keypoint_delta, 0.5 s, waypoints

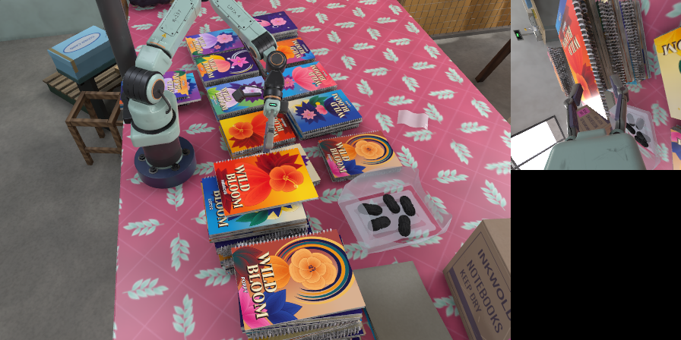R 19 646 626, -11 53 -84, -9 84 54, 46. Camera 847, -1 76 65, 100 2 0

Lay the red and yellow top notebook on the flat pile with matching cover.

R502508485499500501499500501
